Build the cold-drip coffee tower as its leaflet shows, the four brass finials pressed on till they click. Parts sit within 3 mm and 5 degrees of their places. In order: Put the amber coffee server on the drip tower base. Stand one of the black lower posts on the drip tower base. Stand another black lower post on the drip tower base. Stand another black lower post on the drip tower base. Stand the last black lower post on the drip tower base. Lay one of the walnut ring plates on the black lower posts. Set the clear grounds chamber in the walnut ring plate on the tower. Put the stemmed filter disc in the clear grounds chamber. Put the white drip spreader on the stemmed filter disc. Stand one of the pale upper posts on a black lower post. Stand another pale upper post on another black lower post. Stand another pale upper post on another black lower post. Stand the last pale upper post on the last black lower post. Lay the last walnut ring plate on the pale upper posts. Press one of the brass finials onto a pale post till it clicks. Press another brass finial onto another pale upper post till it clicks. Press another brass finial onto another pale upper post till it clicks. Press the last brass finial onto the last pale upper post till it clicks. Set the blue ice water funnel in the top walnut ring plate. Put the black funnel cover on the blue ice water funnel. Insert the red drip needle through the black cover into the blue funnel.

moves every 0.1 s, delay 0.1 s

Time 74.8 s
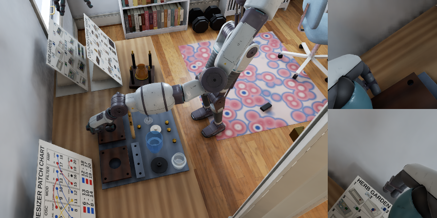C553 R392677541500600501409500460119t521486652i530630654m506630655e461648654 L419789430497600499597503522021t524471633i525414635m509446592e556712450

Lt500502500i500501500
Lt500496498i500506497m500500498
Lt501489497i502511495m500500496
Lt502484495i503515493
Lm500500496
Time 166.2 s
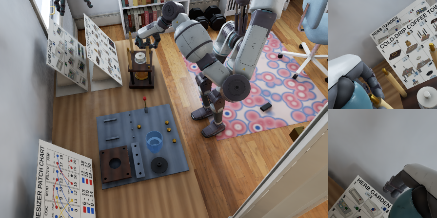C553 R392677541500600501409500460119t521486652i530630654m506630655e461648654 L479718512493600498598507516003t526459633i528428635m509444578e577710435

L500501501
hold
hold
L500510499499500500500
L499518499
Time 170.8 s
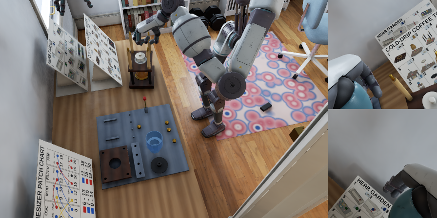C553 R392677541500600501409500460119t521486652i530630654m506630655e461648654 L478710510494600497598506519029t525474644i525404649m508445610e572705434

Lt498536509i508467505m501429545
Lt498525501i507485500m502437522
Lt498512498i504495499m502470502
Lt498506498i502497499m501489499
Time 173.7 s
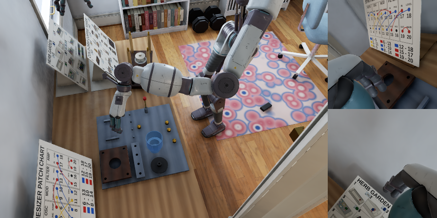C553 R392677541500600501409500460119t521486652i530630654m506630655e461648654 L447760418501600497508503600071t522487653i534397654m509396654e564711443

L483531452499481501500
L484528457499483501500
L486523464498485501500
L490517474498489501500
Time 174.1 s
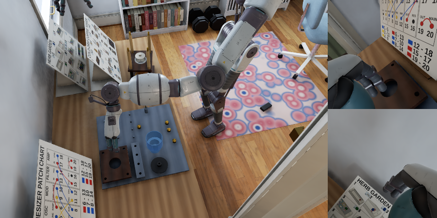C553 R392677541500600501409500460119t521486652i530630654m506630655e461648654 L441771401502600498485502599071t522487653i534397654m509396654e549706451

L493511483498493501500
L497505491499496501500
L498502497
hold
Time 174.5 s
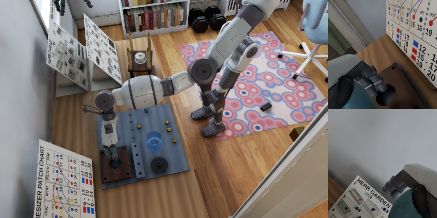C553 R392677541500600501409500460119t521486652i530630654m506630655e461648654 L439774396501600497477503597071t522487653i534397654m509396654e543702455

hold
hold
hold
L500512500499501500500
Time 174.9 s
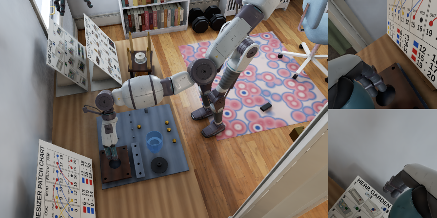C553 R392677541500600501409500460119t521486652i530630654m506630655e461648654 L439774396501600497477503597071t522487653i534397654m509396654e543702455

L500524500
L500529501
L499521500t500498500i500502500m500502500
L499512500t500494500i500505500m500505500
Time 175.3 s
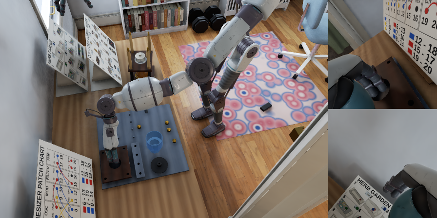C553 R392677541500600501409500460119t521486652i530630654m506630655e461648654 L439783396501600496478504598070t522487653i534397654m509396654e540703458

L500508500i500505500
Lt500495500i500505500m500505500
Lt500496500i500499500m500505500
L500500500i500499500m500505500
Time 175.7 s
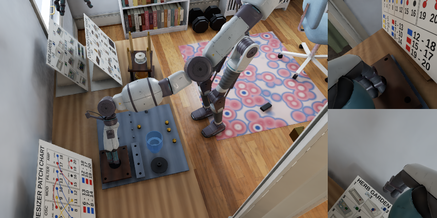C553 R392677541500600501409500460119t521486652i530630654m506630655e461648654 L439785396501600496478504598059t522481653i534402654m509403654e540703459

Lt500501500m500505500
Lt500497500i500503500m500502500
Lt501485498i499508499m500506498
Lt502474496i499513499m500510497
Lt502472495i499513499m499512497
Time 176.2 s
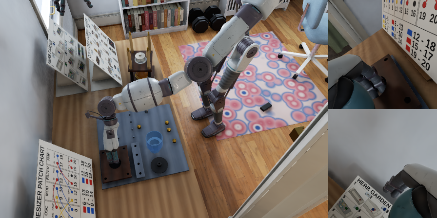C553 R392677541500600501409500460119t521486652i530630654m506630655e461648654 L439785396501600496478504598054t522479653i533403654m509406654e540704459

Lt502472494i499514498m499514496
Li500515498m499515496
L500497500i500514498
L500492500
L500482500
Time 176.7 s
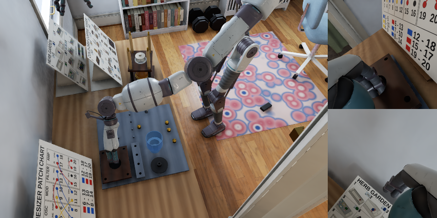C553 R392677541500600501409500460119t521486652i530630654m506630655e461648654 L439785396501600496478504598052t522477653i533405654m510406654e540704459

L501475500
L501474500e507496488
L501481500e504495491
L500489500e501496495
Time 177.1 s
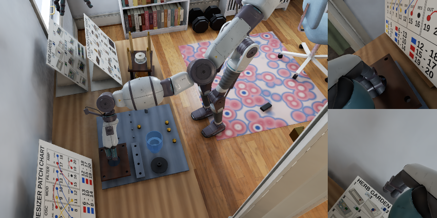C553 R392677541500600501409500460119t521486652i530630654m506630655e461648654 L439776396501600496478504598052t522477653i533405654m510406654e543703454

L499496501e499499499
hold
hold
hold
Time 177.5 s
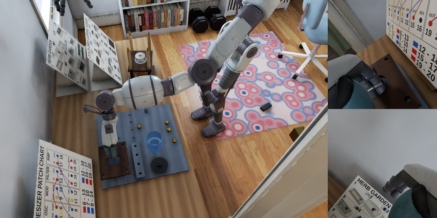C553 R392678541500600501409500460119t521486652i530630654m506630655e461648654 L439774396501600496478504598052t522477653i533405654m510406654e543703454

hold
L502496506500504500500
L503492512500509500500
L505488518500515500500
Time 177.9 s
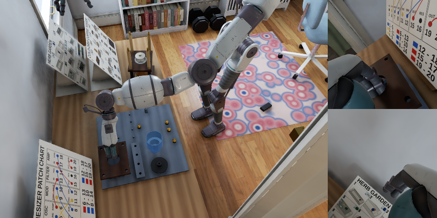C553 R392677541500600501409500460119t521486652i530630654m506630655e461648654 L439773397501600496482504598052t522477653i533405654m510406654e547705452

L506484522500519500500
L507481525500520500500
L507480526500520500500
L506480527500521499500
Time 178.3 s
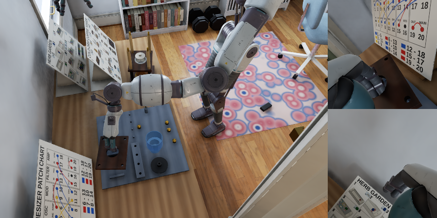C553 R392677541500600501409500460119t521486652i530630654m506630655e461648654 L441767406500600496506504600052t522477653i533405654m510406654e561710445

L506480526500521499500e528500481
L506479526501521500500e526497481
L506479525501520500500e524496482
L506478526501521500500
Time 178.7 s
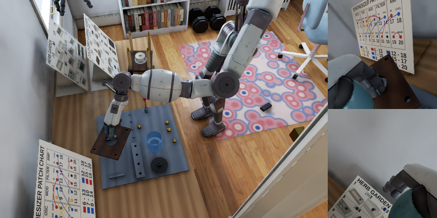C553 R392678541500600501409500460119t521486652i530630654m506630655e461648654 L444759417499600495534505594052t522477653i533405654m510406654e571709438

L506478526501521500500
L506477525501521500500
L506477525501520500500
L506477525501520500500
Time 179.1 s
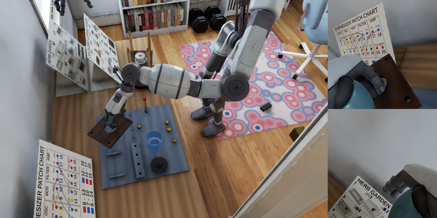C553 R392677541500600501409500460119t521486652i530630654m506630655e461648654 L446750427498600496559505580051t522477653i533405654m510406654e579707432

L506477526501521500500
L506477526501521500500e513488487
L506477526501521500500e512487488
L506477526501521500500e510487489
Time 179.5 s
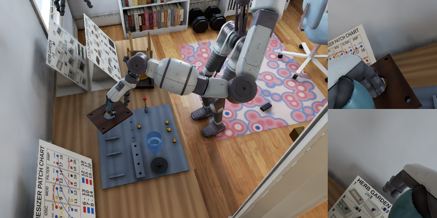C553 R392677541500600501409500460119t521486652i530630654m506630655e461648654 L449741437497600497580504560051t522477653i533405654m510406654e584703427

L506477525501521500500e508488490
L505478525501520500500t501473494i501513498m497515496e507489491
L505478525501520500500e505489491
L505477525501521500500
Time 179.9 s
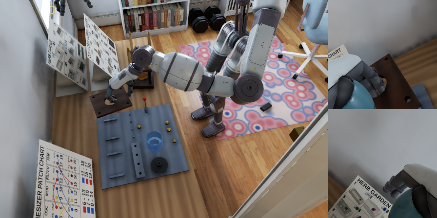C553 R392678541500600501409501460119t521486652i530630654m506630655e461648654 L451732447497600498593504536052t522477653i533405654m510406654e586698424

L506479525501521500500
L505479525501520500500
L505479525501520500500
L505480526501521500500
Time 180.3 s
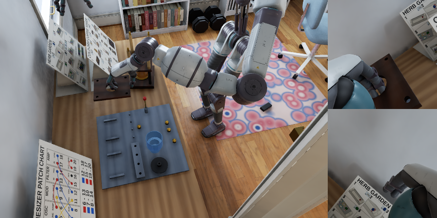C553 R392677541500600501409500460119t521486652i530630654m506630655e461648654 L453724458497600499600503508052t521477653i533405654m509406654e587695421

L505481525501521500500
L505481525501521500500
L505482525501521500500
L505483526501521500500
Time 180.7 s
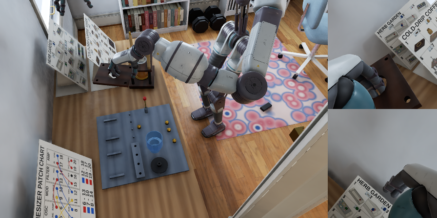C553 R392677541500600501409500460119t521486652i530630654m506630655e461649654 L456717468497600500598503480052t521477653i533405654m509406654e585691420

L505483526502520500500
L505485526502520500500
L505486525501521500500
L505487525501521500500
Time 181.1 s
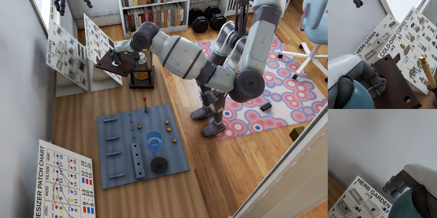C553 R392677541500600501409500460119t521486652i530630654m506630655e461649654 L458711478497600502588504453052t521477653i533405654m509406654e581690421

L505488525501520500500
L504490526501520499500e484495505
L505491525501521499500
L504492525501521500500
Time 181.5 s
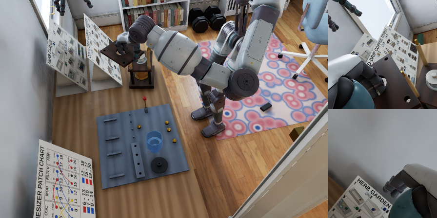C553 R392677541500600501409500460119t521486652i530630654m506630655e461648654 L460706488498600503572503430052t521477653i533405654m509406654e574688423

L505495526501521500500
L505496526501520500500
L505497525500520500500
L505500525500520499500
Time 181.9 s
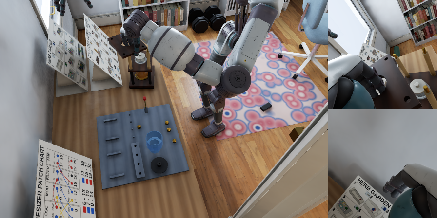C553 R392677541500600501409500460119t521486652i530630654m506630655e461648654 L463704499499600504549504413052t521477653i533405654m509406654e567688427

L505502526500520499500
L505503526501520499500
L505505524501520500500
L504507522501518500500
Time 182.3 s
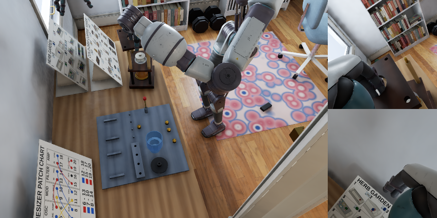C553 R392677541500600501409500460119t521486652i530630654m506630655e461648654 L465706509500600504523504403052t521477653i533405654m509406654e559690432

L504508519500515500500
L503506514500511499500
L502504509500508499500
L501502505
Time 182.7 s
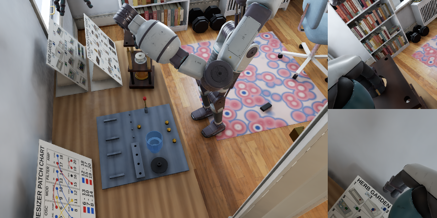C553 R392677541500600501409500460119t521486652i530630654m506630655e461648654 L466708516501600504503504400052t521477653i533405654m509406654e554691437

hold
L500500500501500500500
hold
hold
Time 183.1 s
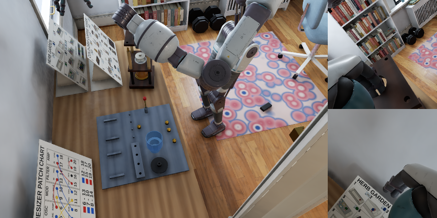C553 R392677541500600501409500460119t521486652i530630654m506630655e461648654 L467709517502600504501504400052t521477653i533405654m509406654e554691437

L500506500
L499511499501500501500
L499513499
L499509499
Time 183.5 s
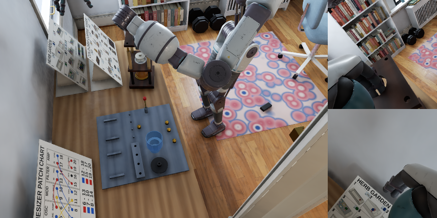C553 R392678541500600501409500460119t521486652i530630654m506630655e461648654 L466712517501600505501505400052t521477653i533405654m509406654e555693437

L500508500
L500509500
L500507500t502472494i502512499
L500503500
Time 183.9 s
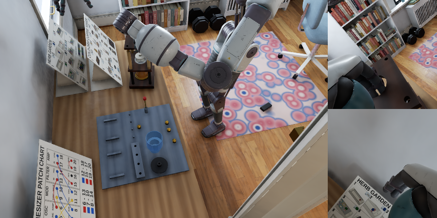C553 R392677541500600501409500460119t521486652i530630654m506630655e461648654 L466716517501600505501505400052t521477653i533405654m509406654e556695438

hold
hold
L501504500
L501507500500500499500e502501498
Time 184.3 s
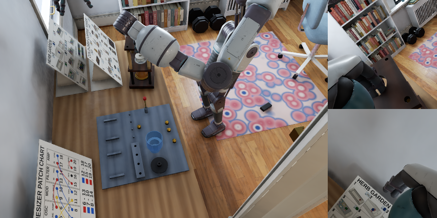C553 R392677541500600501409500460119t521486652i530630654m506630655e461648654 L466716517501600505501505400052t521477653i533404655m510406654e556695438

L500507500e501501498
L499504500e501500499
L500505500
L501507500
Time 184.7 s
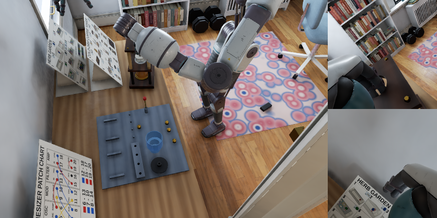C553 R392677541500600501409500460119t521486652i530630654m506630655e461648654 L466719517502600505501505400052t521477653i533404655m510406654e556695437

L501506500501499500500
hold
hold
hold
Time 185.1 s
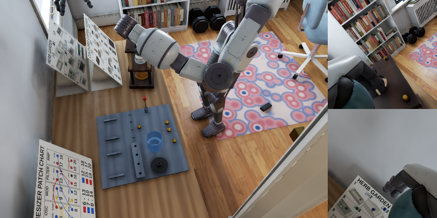C553 R392678541500600501409500460119t521486652i530630654m506630655e461648654 L467720517502600505502505400052t521477653i533404655m510406654e557696437

Lt501486498i501506499m498508499
L500500500t499500500i500501500m500501500
Lt500501500i500499500m500499500
L500500500
Lt501500500i500499500m500499500
L500499500i500499500m500499500
Lt500504500i500495500m500495500
Lt500508500i501492500m499492500
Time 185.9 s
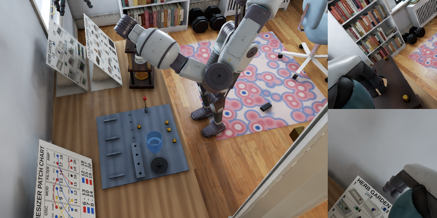C553 R392677541500600501409500460119t521486652i530630654m506630655e461648654 L467720517502600506502506400059t521481653i533401655m510402655e557696437

hold
Lt500504500i500499500m499498500
Li500502500m500501500
L500494500t500499500
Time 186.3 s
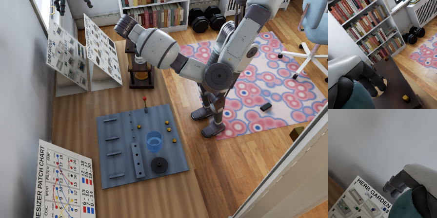C553 R392677541500600501409500460119t521486652i530630654m506630655e461648654 L467720517502600506502506400070t521487653i534396655m509397655e557696437

L500482500
L500472497499499500500
L500471493499497500500
L501480492500496500500
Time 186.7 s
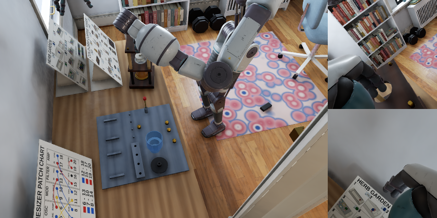C553 R392677541500600501409500460119t521486652i530630654m506630655e461648654 L466711515501600505504505400069t521486653i534397655m509397655e555692436

L501490495
L500497498
hold
hold
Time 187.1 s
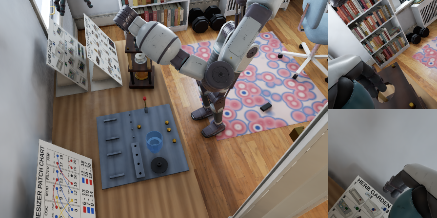C553 R392677541500600501409500460119t521486652i530630654m506630655e461648654 L467708514501600505506505400069t521486653i534397655m509397655e556691435

hold
Lt500503501i499496501m499506498
Lt500511501i495487501m498522487
Lt500519500i492483500m498539466
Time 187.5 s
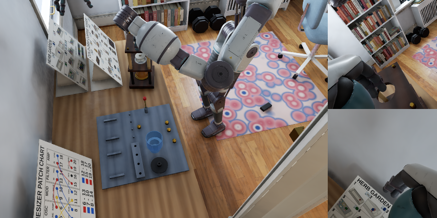C553 R392677541500600501409500460119t521486652i530630654m506630655e461648654 L467708514501600505506505400071t521490654i532392656m508406651e556691435

Lt501522498i493480497m500540452
Lt500517498i492486497m501524455
hold
Li497497499
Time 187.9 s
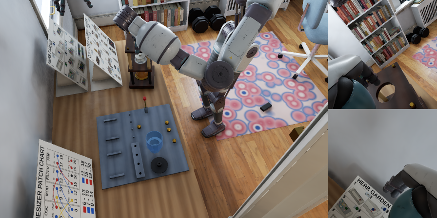C553 R392677541500600501409500460119t521486652i530630654m506630655e461648654 L466708514501600505506505400084t521513652i522371653m508445597e556691435

Lm500500496
L500500499t500493502i500501501
L500499492500497500500t500490502i500505502
L500498483500493500500t500488501i500508502
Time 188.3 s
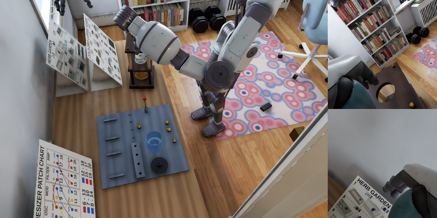C553 R392677541500600501409500460119t521486652i530630654m506630655e461648654 L466708513501600505507505400079t521508653i521372653m508445593e556691435

L501498474500488500500t500488500i500510501
L501500468500485500500t500491499i500510500
L501503464500484500500t500491500i500510500
L500506462500484500500t500491500i500510500
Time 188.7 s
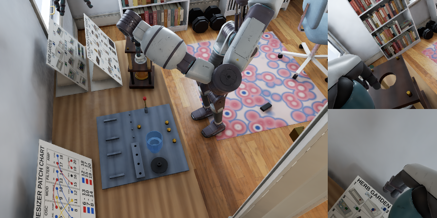C553 R392677541500600501409500460119t521486652i530630654m506630655e461648654 L466708501500600505525505403059t521495653i522386655m508445593e565691429

L500510462499483500500t500491496i500510500e530497483
L500512462499483501500t501489489i500511494
L501515463499483501500t502490484i501511488
L501519463500484501500t502493487i502510484
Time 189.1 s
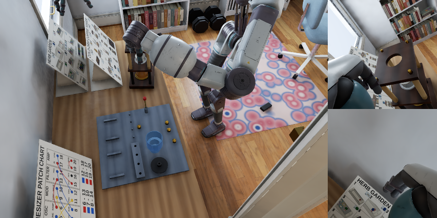C553 R392677541500600501409500460119t521486652i530630654m506630655e461648654 L466713486499600504547504412037t523481643i522401649m508445593e577690423

L500523463500484500500t502494490i503508486
L500527462500483500500t500493495i502509492
L500531463499483500500t500492497i501509497
L500533464499484501500t500498499i501503500
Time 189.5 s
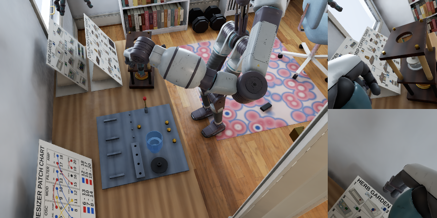C553 R392677541500600501409500460119t521486652i530630654m506630655e461648654 L466723471498600504566504425023t524472634i525413635m508445593e588692420

L500536467499485501500t500497500i500503500
L500538468499486501500t500503500i500503499
L500540470499487500500t500498499i501507498m500500497
L500541472499487500500t500499500i500501500m501500500
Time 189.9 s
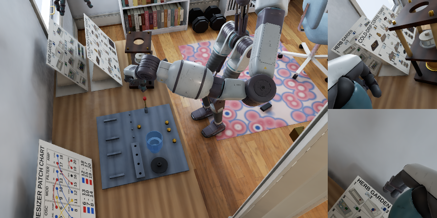C553 R392677541500600501409500460119t521486652i530630654m506630655e461648654 L466738457498600503580504440020t524472633i526417634m508445592e597696419

L500542474499488501500t500499499i500500501m500500501e515508501
L500543475499488501500t500495499i500502500m500500499
L500544475499489501500t500498500i500498500m500500501
L500544477500490501500
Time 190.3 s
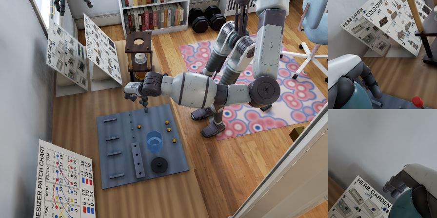C553 R392677541500600501409500460119t521486652i530630654m506630655e461649654 L466755447497600502588504454015t524467633i526419635m509445592e602700420

L500543479500491501500m500500501
L500541481499491500500
L499536484499493500500
L499532488499494500500
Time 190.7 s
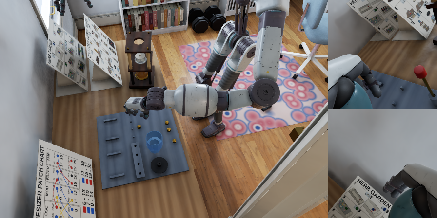C553 R392677541500600501409500460119t521486652i530630654m506630655e461649654 L466772439497600502593503464017t524468633i526416635m509445593e603705423

L499524492499496501500
L501517494499497501500
L501509496
hold
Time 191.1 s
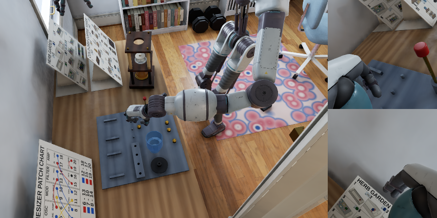C553 R392677541500600501409500460119t521486652i530630654m506630655e461649654 L466779436496600501595504468017t524468633i526416635m509445593e604708425

L499500501500500500500
hold
hold
hold
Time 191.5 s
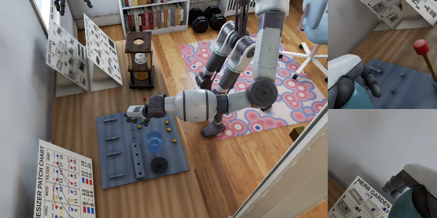C553 R392677541500600501409500460119t521486652i530630654m506630655e461649654 L466779436496600501595504469017t524468633i526416635m509445593e604708425

L500507500
L500515500
L501520500
L500519499
L500518499
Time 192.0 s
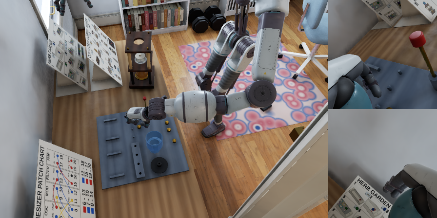C553 R392678541500600501409500460119t521486652i530630654m506630655e461649654 L466785436496600501595504468017t524468633i526416635m509445593e603710427

L500518500t500499500i500501500
L501513501t500495500i500504500
L500508501
Li500504500
